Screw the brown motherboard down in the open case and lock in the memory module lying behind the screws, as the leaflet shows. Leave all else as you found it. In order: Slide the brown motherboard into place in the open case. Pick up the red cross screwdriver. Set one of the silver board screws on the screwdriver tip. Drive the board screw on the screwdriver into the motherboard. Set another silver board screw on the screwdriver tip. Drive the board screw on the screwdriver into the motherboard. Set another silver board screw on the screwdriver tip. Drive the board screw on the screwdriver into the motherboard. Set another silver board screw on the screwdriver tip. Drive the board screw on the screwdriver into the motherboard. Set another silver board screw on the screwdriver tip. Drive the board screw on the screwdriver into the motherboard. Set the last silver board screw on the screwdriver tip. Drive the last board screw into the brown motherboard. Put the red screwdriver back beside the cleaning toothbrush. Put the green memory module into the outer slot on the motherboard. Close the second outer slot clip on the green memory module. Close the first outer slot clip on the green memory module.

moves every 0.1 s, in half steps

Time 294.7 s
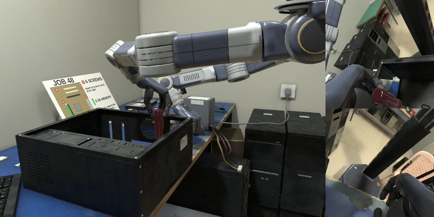C513 R529590501500600500583500444008t518531606i518564608m506544574r490541566l479539560e579525520 L497557466503600503402503481024t516472624i521432625m504434624r487438621l472436609e502504395

L504500502501582507500
L503500499500552504500
L501500498499518502500t503469487i501523492m501508497
Lt502468487
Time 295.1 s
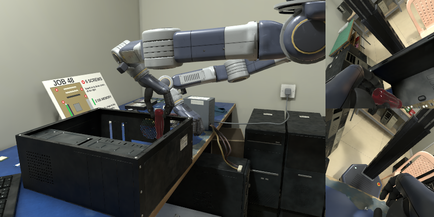C513 R530590502500600500583500444008t518531606i518564608m506544574r490541566l479539560e579525520 L498557466502600503402501521024t517472624i519432625m504434624r487438621l472436609e504501406

hold
Li499524491
hold
Lt502469488
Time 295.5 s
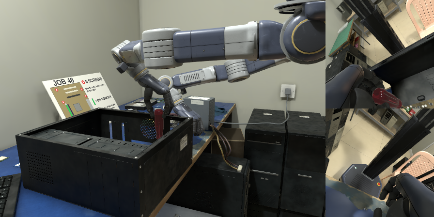C513 R530590501500600500583500444008t518531606i518564608m506544574r490541566l479539560e579525520 L497557466502600502402501521024t516472624i521432625m504434624r487438621l472436609e504501406

hold
Le503512504
Le503522506
L503496499
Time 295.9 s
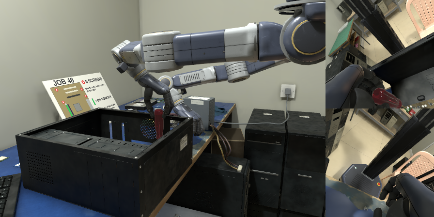C513 R530590501500600500583500444008t518531606i518564608m506544574r490541566l479539560e579525520 L497557466502600502402501521024t516472624i521432625m504434624r487438621l472436609e504504406

L503490499
L504482497500484500500
L502476496498440499500e488502449
L500474496497404496500t503470488i499523491e486512414
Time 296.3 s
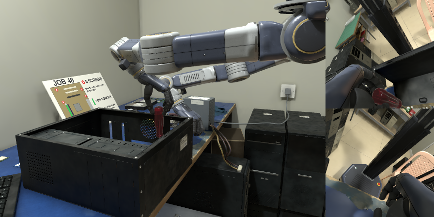C513 R530590502500600500583500444008t518531606i518564608m506544574r490541566l479539560e579525520 L497554466501600502400501500024t516472624i521432625m504434624r487438621l472436609e503504401

L499474493498392495500e492518394
L501478494499390493500
L502488496499390493500
L503494499498392495500t503469487e517514403
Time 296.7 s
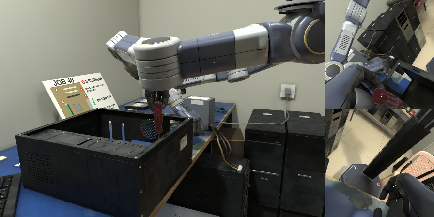C513 R529590501500600500583500444008t518531606i518564608m506544574r490541566l479539560e579525520 L497550465504600502432504426024t516472624i521433625m504434624r487438621l472436609e503508376

L503496499500396496500e518492413
L503498499500402496500
L504498500500414496500
L504498500499422497500e507452470
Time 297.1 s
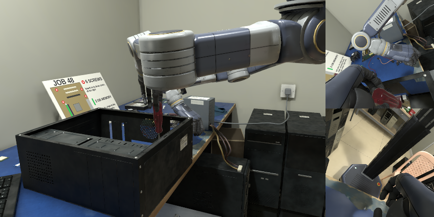C513 R530590501500600500583500444008t518531606i518564608m506544574r490541566l479539560e579525520 L497550465505600504500504400024t516472624i521432625m504434624r487438621l472436609e506504361

L504498500499426497500t503468487i499524491
L504498500499428497500e496466503
L504498500498428495500
L504498500498426495500
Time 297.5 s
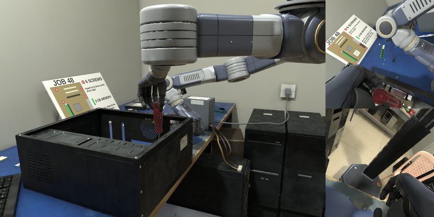C513 R530590501500600500583500444008t518531606i518564608m506544574r490541566l479539560e578525519 L497550464505600505553502415024t516472624i522433625m504434624r487438621l472436609e506496360

L504498502497418496500e482476552
L504498502497410496500
L505498503497404496500e480490595
L504498502497396496500
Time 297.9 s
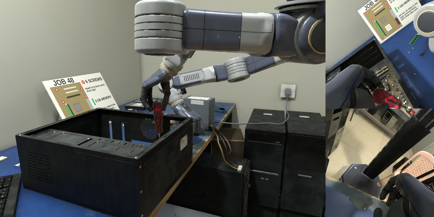C513 R529590501500600500583500444008t518531606i518564608m506544574r490541566l479539560e578525520 L497550465504600508594498466024t516472624i522433625m504434624r487438621l472436609e502492375

L504498502496390495500e492502620
L506500501497390494500e503486616
L506500501497390494500e515454609
L504502500495390493500e525440603
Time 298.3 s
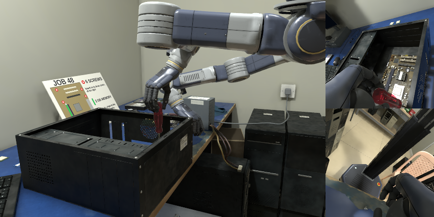C513 R529590501500600500583500444008t518531606i518564608m506544574r490541566l479539560e578525520 L497550465501600508588495547024t516472624i522433625m504434624r487438621l472436609e502488399

L504506500495390493500e532442594
L504512502497392494500e536452582
L503512504497424496500e526478554
L502512501500470500500e509500525
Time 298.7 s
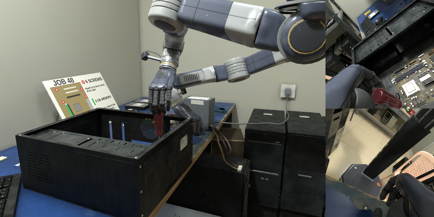C513 R530590502500600500583500444008t518531606i518564608m506544574r490541566l479539560e579525520 L498553466500600506533495594024t516472624i522433625m504434624r487438621l472436609e509478415

L502514496500494500500
L504510497
L503504499
hold
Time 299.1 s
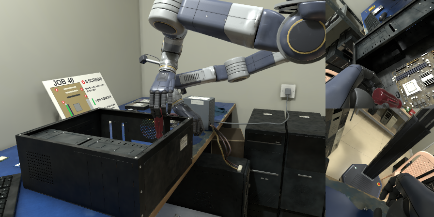C513 R530590501500600500583500444008t518531606i518564608m506544574r490541566l479539560e579525520 L498555466499600506531494595024t516472624i522433625m504434624r487438621l472436609e509479416

hold
hold
L504500497
L505504496
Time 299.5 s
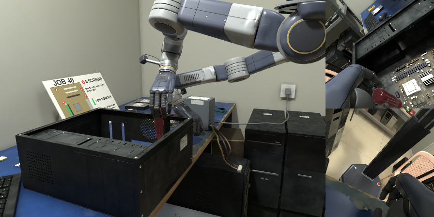C513 R530590501500600500583500444008t518531606i518564608m506544574r490541566l479539560e579525520 L498556466499600506531495595024t516472624i522433625m504434624r487438621l472436609e509480416

L504504497
L503502499
L503502499t504469488
L503502499
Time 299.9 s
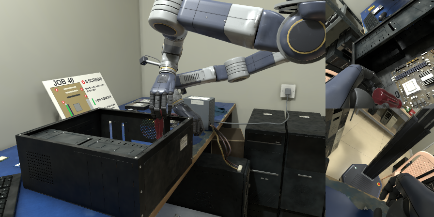C513 R530590501500600500583500444008t518531606i518564608m506544574r490541566l479539560e579525520 L498557466499600506531495595024t516472624i522433625m504434624r487438621l472436609e509480416

hold
hold
L501500498500536500500
L501502498501572503500e498476478
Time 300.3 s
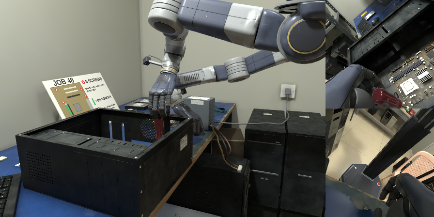C513 R530590502500600500583500444008t518531606i518564608m506544574r490541566l479539560e579525520 L498557466500600506548495587024t516472624i522433625m504434624r487438621l472436609e508479415

L504500497502584505500
L504500497502584505500e494472459
L501502498503584504500
L501502498501584503500e495474445
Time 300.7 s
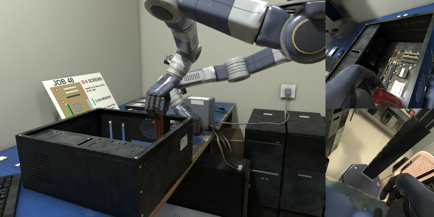C513 R530590501500600500583500444008t518531606i518564608m506544574r490541566l479539560e578525520 L498557465501600507592496540024t516472624i522433625m504434624r487438621l472436609e507473405

L504502497501582503500e489494434
L504502497503582504500
L502500496503584504500e488514410
L502502496503584504500e487534403
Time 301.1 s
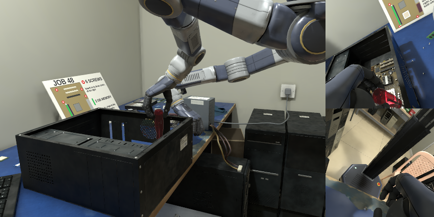C513 R530590501500600500583500444008t518531606i518564608m506544574r490541566l479539560e578525520 L498557465503600506597499476024t516472624i522433625m504434624r487438621l472436609e505472389

L501502498503582504500e490550398
L498500499503582504500
L498502499503578504500e507536422
L498502499504574502500
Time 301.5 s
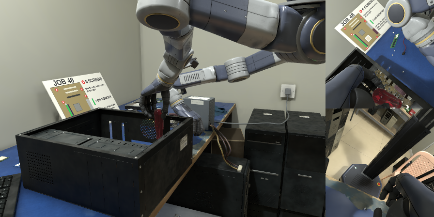C513 R530590501500600500583500444008t518531606i518564608m506544574r490541566l479539560e578525520 L498557465504600505565502424024t516472624i522433625m504434624r487438621l472436609e505480369

L500500500504550502500
L498500499502518501500
hold
hold
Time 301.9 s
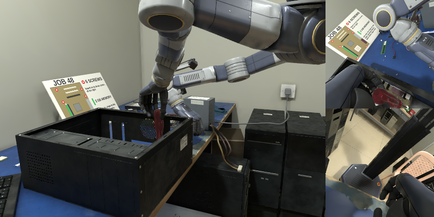C513 R529590501500600500583500444008t518531606i518564608m506544574r490541566l479539560e578525520 L498557465504600506553503415024t516472624i522433625m504434624r487438621l472436609e506481365

L502500501500522500500
L502500501501546503500
L498502499503554504500
L500502500501556503500e495580479
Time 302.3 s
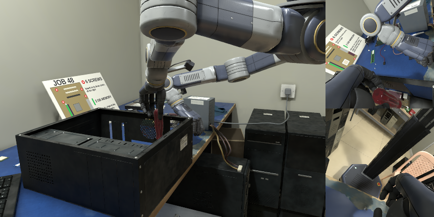C513 R530590501500600500583500444008t518531606i518564608m506544574r490541566l479539560e578525520 L497557465504600505523504403024t516472624i522433625m504434624r487438621l472436609e507485362

L500500500501558503500
L502500501503562504500
L504500502503560504500
L504500500501538503500
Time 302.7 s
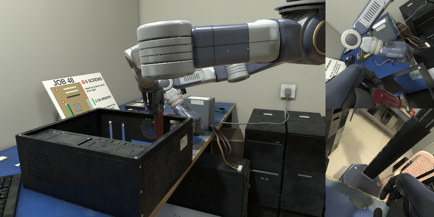C513 R529590501500600500583500444008t518531606i518564608m506544574r490541566l479539560e579525520 L497557465505600505483506402024t516472624i522433625m504434624r487438621l472436609e506502362

L504500500
hold
hold
L502500501501528503500
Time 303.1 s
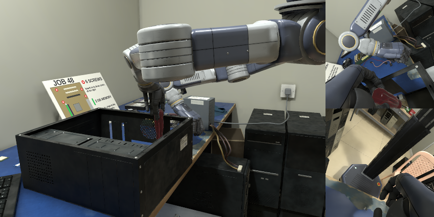C513 R530590501500600500583500444008t518531606i518564608m506544574r490541566l479539560e579525520 L498557465504600504474505403024t516472624i522433625m504434624r487438621l472436609e505503363

L501500503501558503500e488522548
L501500503501568503500
L501500503500568504500
L504500502502568505500e489502569
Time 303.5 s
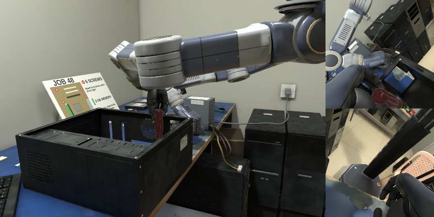C513 R529590501500600500583500444008t518531606i518564608m506544574r490541566l479539560e578525519 L497557465504600503430505429024t516472624i522433625m504434624r487438621l472436609e503507375

L506500501503564504500
L504500500501538503500
L502500501500512500500
hold
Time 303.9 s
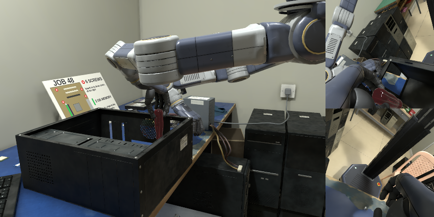C513 R530590501500600500583500444008t518531606i518564608m506544574r490541566l479539560e579525520 L497557466504600503415505447024t516472624i522433625m504434624r487438621l472436609e502507383

hold
L503500499499528502500
L504500500500556504500e498486569
L504500505502566505500
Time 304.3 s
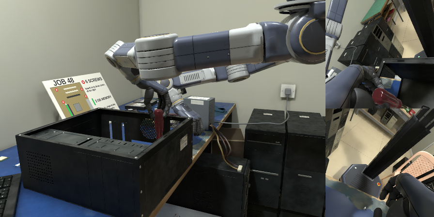C513 R529590501500600500583500444008t518531606i518564608m506544574r490541566l479539560e579525520 L497557465503600503404503472024t516472624i522433625m504434624r487438621l472436609e502505390

L504500502503568504500
L504500500501566503500e509486577
L504500500500562504500
L504500500501538503500
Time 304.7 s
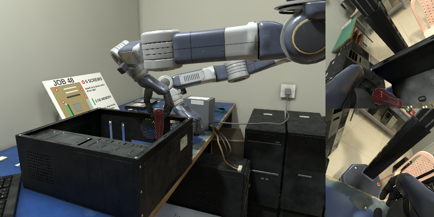C513 R530590501500600500583500444008t518531606i518564608m506544574r490541566l479539560e579525520 L497557466502600503401502516024t516472624i522433625m504434624r487438621l472436609e503502405

L503500499500512500500
hold
hold
hold
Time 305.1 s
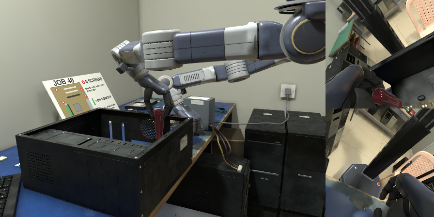C513 R530590501500600500583500444008t518531606i518564608m506544574r490541566l479539560e579525520 L497557466502600503402502521024t516472624i522433625m504434624r487438621l472436609e504502406

Le503514506
hold
Le503516506
L504492497
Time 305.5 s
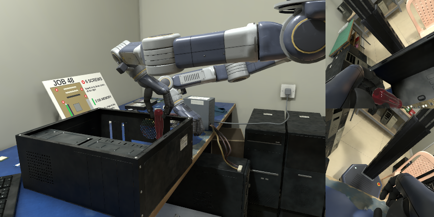C513 R530590501500600500583500444008t518531606i518564608m506544574r490541566l479539560e579525520 L497557466502600503402502521024t516472624i522433625m504434624r487438621l472436609e504505406

L504484497500490500500
L501476498498450499500e491496457
L500474496497410496500e486510418
L499474493498394495500e491520396
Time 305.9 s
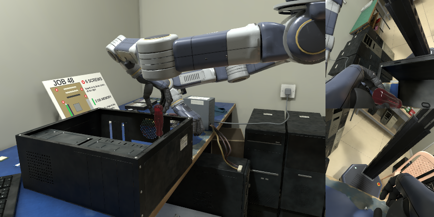C513 R530590502500600500583500444008t518531606i518564608m506544574r490541566l479539560e579525520 L497552466502600502403503475024t516472624i522433625m504434624r487438621l472436609e502506396

L501476494499390493500
L502484496499390493500
L503494499498390495500
L503496499498394495500e519500406
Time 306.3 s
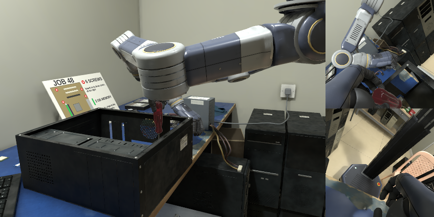C513 R529590501500600500583500444008t518531606i518564608m506544574r490541566l479539560e579525520 L497550465504600503454504411024t516472624i522433625m504434624r487438621l472436609e504511372

L503496499500400496500
L504498500500410496500
L506498501500422496500e508460463
L504498500499428497500
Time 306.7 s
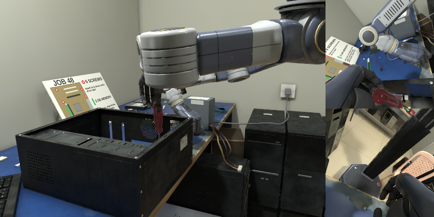C513 R529590501500600500583500444008t518531606i518564608m506544574r490541566l479539560e579525520 L497550465505600505518504402024t516472624i522433625m504434624r487438621l472436609e507504359

L504498500499426497500e498470499
L506498501497424496500
L506498501497424496500
L504498500497416496500
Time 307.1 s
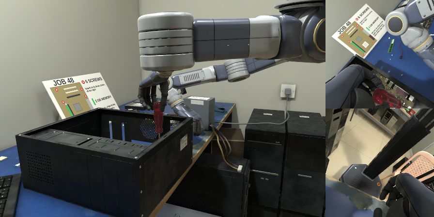C513 R529590501500600500583500444008t518531606i518564608m506544574r490541566l479539560e578525519 L498550465504600506563502422024t516472624i522433625m504434624r487438621l472436609e505498362

L504498502498408495500e478488577
L503498504497400496500
L502498501497394496500e482496612
L504498502496392495500e491498617
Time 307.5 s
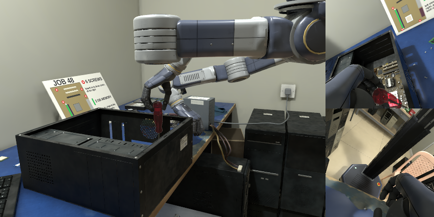C513 R529590501500600500583500444008t518531606i518564608m506544574r490541566l479539560e578525520 L497550465502600508600498496024t516472624i522433625m504434624r487438621l472436609e501497381

Re497500496 L504500500495390493500e503476616
L506500501495390493500e513444608
L504500500496390495500e522434600
L504506500496390495500e530440590
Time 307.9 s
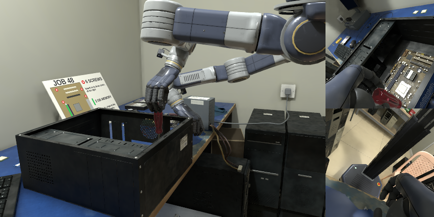C513 R529590502500600500583500444008t518531606i518564608m506544574r490541566l479539560e579525520 L497551465500600506569495572024t516472624i522433625m504434624r487438621l472436609e504488404

L504512502497392494500e533452580
L503514504498424495500e526470554
L502512501499470497500e513488527
L504512497500494500500e505498512
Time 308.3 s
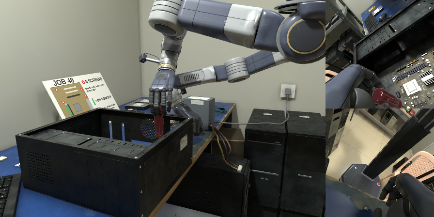C513 R530590502500600500583500444008t518531606i518564608m506544574r490541566l479539560e579525520 L498555466500600505531495595024t516472624i522433625m504434624r487438621l472436609e509480416

L504508497e505494507
L503504499
hold
hold
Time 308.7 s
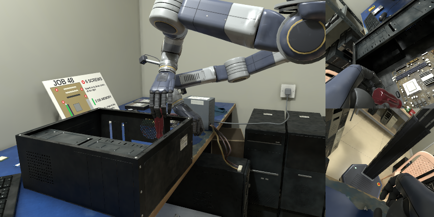C513 R530590502500600500583500444008t518531606i518564608m506544574r490541566l479539560e579525520 L498556466500600505531495595024t516472624i522433625m504434624r487438621l472436609e509479417

hold
L501500498
L501502498
L501504498
L503504499
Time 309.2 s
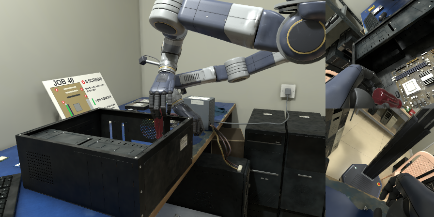C513 R530590501500600500583500444008t518531606i518564608m506544574r490541566l479539560e579525520 L497556466500600505531495595024t516472624i522433625m504434624r487438621l472436609e509480417

L503502499
L503502499
hold
hold
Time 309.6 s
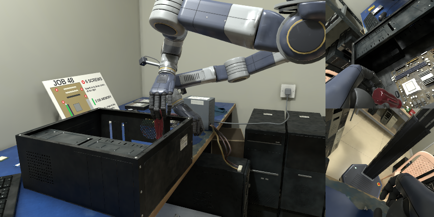C513 R530590501500600500583500444008t518531606i518564608m506544574r490541566l479539560e579525520 L498557466500600505531495595024t516472624i522433625m504434624r487438621l472436609e509480417

L502500496502530501500
L503502495503558504500e496478478
L505502496503568504500
L504502497501568503500
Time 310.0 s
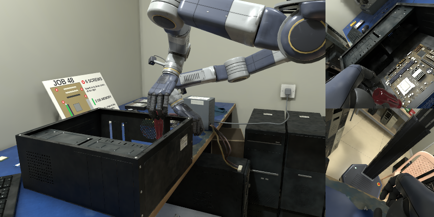C513 R530590501500600500583500444008t518531606i518564608m506544574r490541566l479539560e579525519 L498557465501600507562494578024t516472624i522433625m504434624r487438621l472436609e508476412

L503502499501568503500e497478467
L503502499503562504500
L504502497501538503500
L503502499500514500500
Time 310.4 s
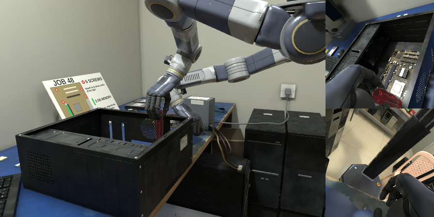C513 R530590501500600500583500444008t518531606i518564608m506544574r490541566l479539560e579525520 L498557465501600507589496546024t516472624i522433625m504434624r487438621l472436609e508472405

hold
hold
L501500498502528501500
L502502496501556503500t504468487m501508497
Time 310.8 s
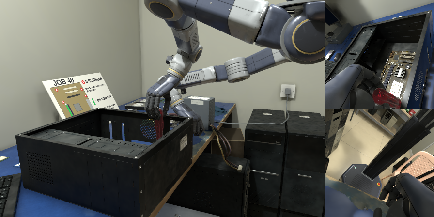C513 R530590502500600500583500444008t518531606i518564608m506544574r490541566l479539560e579525520 L498557466502600507593496536024t516472624i522433625m504434624r487438621l472436609e507471403

L502502496501566503500e486510441
L502502496503568504500
L499502497503568504500e490514427
L501502498501562503500e491522430
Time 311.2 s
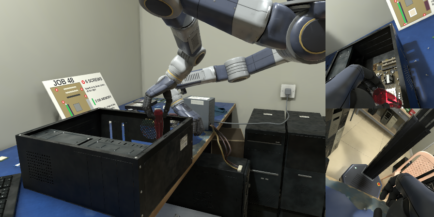C513 R530590501500600500583500444008t518531606i518564608m506544574r490541566l479539560e579525520 L498557465503600507599498485024t516472624i522433625m505434624r487438621l472436609e505472389

L503500499502538501500
hold
L502502501500502500500
hold
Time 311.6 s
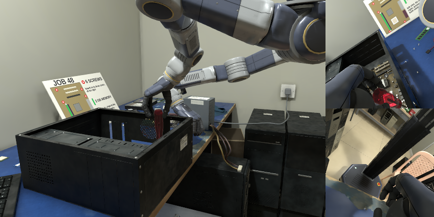C513 R529590501500600500583500444008t518531606i518564608m506544574r490541566l479539560e578525519 L498557465503600507595499468024t516472624i522433625m505434624r487438621l472436609e505474383

hold
L501500498502528501500e499518468
L501500498501556503500e499530436
L499502497501566503500e501536428
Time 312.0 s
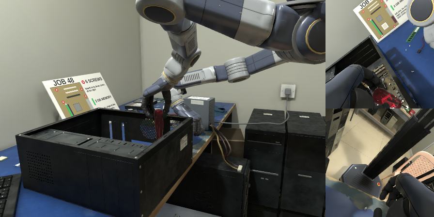C513 R530590502500600500583500444008t518531606i518564608m506544574r490541566l479539560e579525520 L498557465504600506586500449024t516472624i522433625m505434624r487438621l472436609e505477376

L499502497503568504500e506532437
L501502498503564504500
L500502500501558503500e506512471
L499500502502542501500
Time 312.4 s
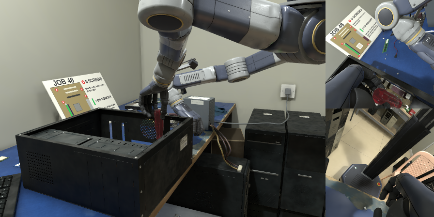C513 R530590501500600500583500444008t518531606i518564608m506544574r490541566l479539560e578525520 L498557465504600505552502415024t518472624i522433625m505434624r487438621l472436609e506481365

hold
hold
hold
L503500499499514502500
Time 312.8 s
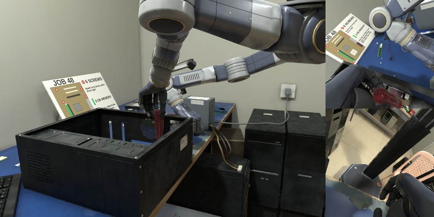C513 R529590501500600500583500444008t518531606i518564608m506544574r490541566l479539560e578525519 L497557465505600506545503411023t519472624i522433625m505435624r487438621l472436609e506482364

L503500499501528503500t500467487i498524491m501507498
L500500500502532501500
L502500501502530501500
L502500501502520501500t498468487i500523492
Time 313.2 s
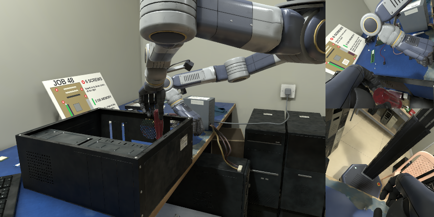C513 R529590501500600500583500444008t518531606i518564608m506544574r490541566l479539560e578525519 L497557465505600505525504403023t520472624i519432625m505435625r487438621l472436609e506487361

hold
hold
Lt496469488i501523492m501506498
hold
